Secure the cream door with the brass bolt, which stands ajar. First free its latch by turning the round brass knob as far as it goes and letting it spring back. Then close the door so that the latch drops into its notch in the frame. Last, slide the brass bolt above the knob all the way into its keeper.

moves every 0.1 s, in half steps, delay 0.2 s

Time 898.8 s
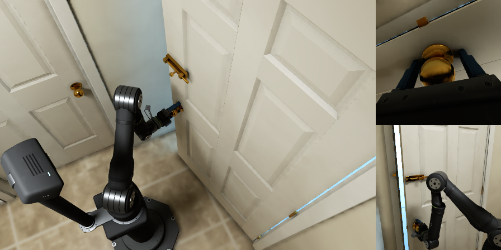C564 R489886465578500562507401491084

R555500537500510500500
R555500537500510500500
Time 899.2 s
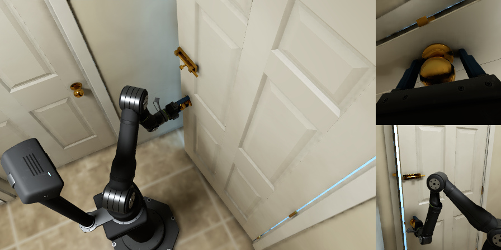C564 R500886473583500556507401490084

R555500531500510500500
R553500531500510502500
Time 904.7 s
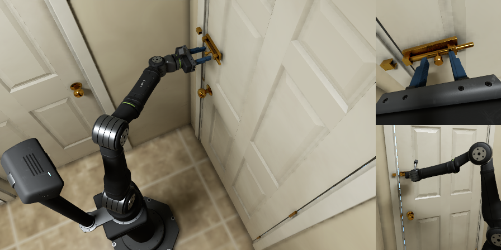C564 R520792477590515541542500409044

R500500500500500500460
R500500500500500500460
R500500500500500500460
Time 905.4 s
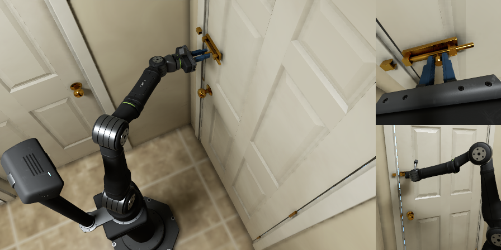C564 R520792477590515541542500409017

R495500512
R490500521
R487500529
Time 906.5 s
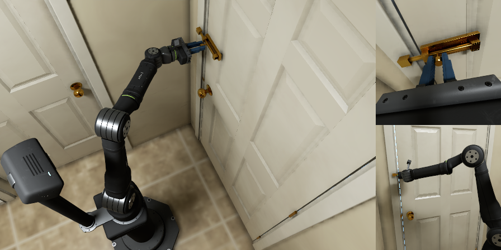C564 R515792488590515541541500409017

hold
R495500512500498500540
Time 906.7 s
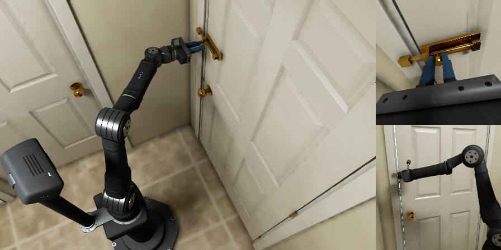C564 R515792488590515540541500409017

R495500512500498500540
R495500512500498500540
R497500508500498500540
hold
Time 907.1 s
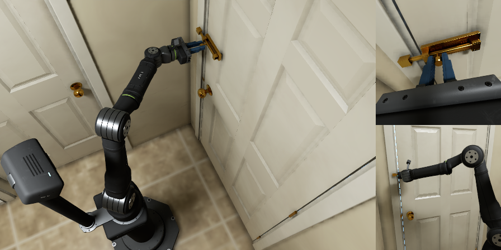C564 R514792489590515541541500409031

hold
R494498497
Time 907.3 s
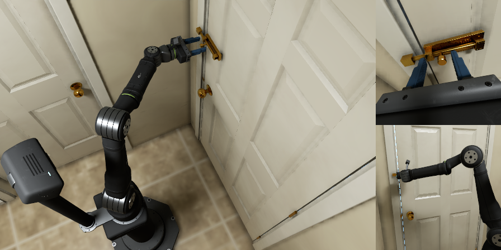C564 R514792490590515541542500409060

R485496493
R467494483
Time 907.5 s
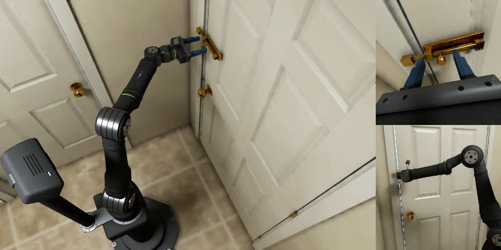C564 R514792490590515541542500409060

R448492473
R431490467
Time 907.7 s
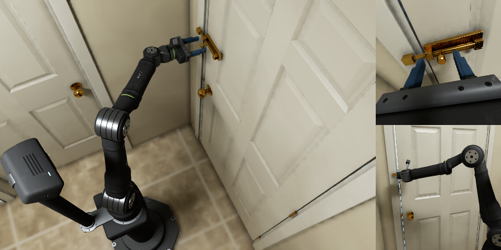C564 R510791488590515541542500409060

R425488463
R427488463
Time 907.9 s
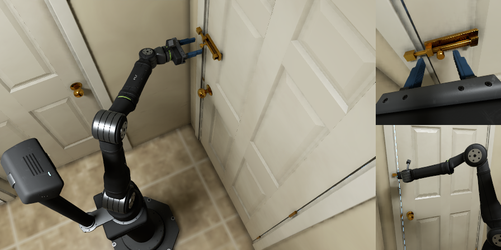C564 R505791485590515541542500409060

R429486465
R442490472
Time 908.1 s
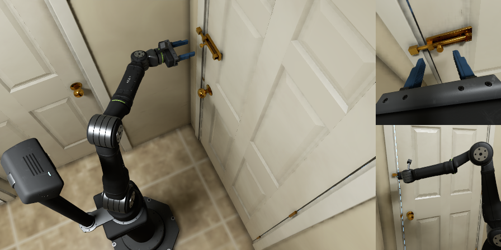C564 R495789480590515541542500409060

R460494480
R479498488
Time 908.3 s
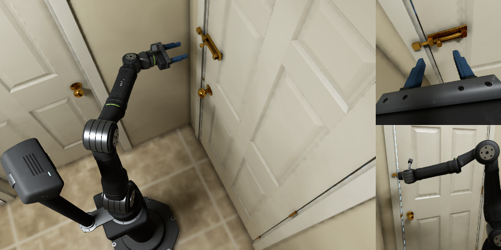C564 R489788477590515542542500409060

R492498495
hold
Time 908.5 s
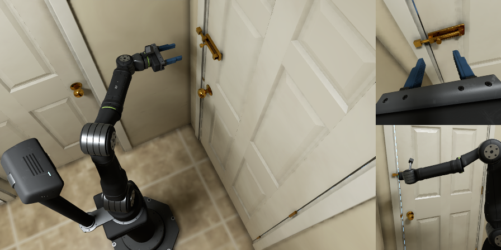C564 R486787475590515541542500409060

hold
R500500500
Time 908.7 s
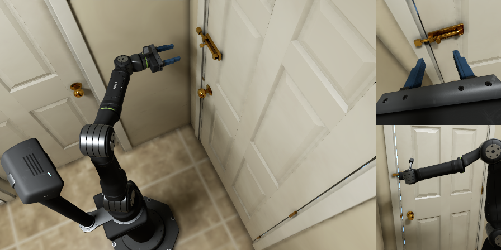C564 R485787475590515541542500409060

hold
hold
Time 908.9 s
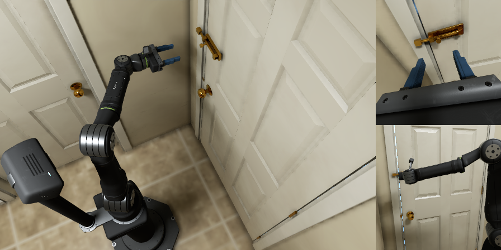C564 R485787475590515541542500409060

hold
hold
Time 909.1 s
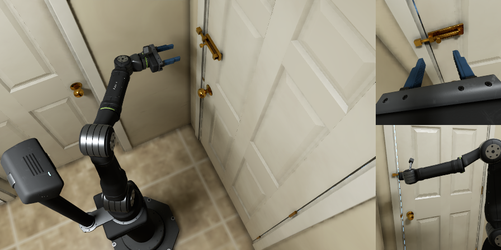C564 R485787475590515541542500409060

hold
hold
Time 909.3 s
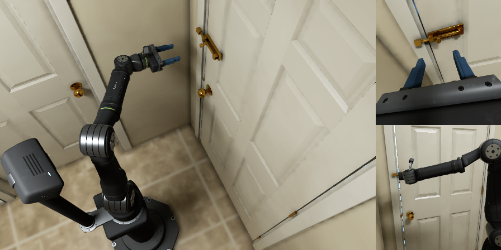C564 R485787475590515541542500409060

done
